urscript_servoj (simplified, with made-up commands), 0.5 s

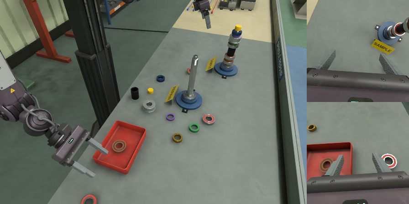R joints 30 77 -117 77 47 4 -91, 340 -509 901, 75 13 -64, 17 -99 0, 71. L joints -17 -1 9 121 49 -83 -29, 380 363 1021, 30 17 -94, 50 -87 0, 110. Torso joints 945. Base. Camera 648 -691 1477, -35 61 -71, 88 48 -1
right: servoj([0.5296, 1.3472, -2.0503, 1.3521, 0.8135, 0.0697, -1.5963])
right: rq_move(91)
left: servoj([-0.3018, -0.0195, 0.1601, 2.1182, 0.8552, -1.4449, -0.4978])
left: rq_move(0)
set_torso([0.945])
set_base([0.000, 0.000, 0.0000])

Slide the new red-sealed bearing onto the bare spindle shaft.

right: servoj([0.3555, 1.1268, -2.0095, 0.7452, 0.9501, 0.2177, -1.2127])
left: servoj([-0.3001, -0.0312, 0.1691, 2.1158, 0.8497, -1.4393, -0.5059])
set_torso([0.946])
set_base([0.000, 0.000, 0.0001])
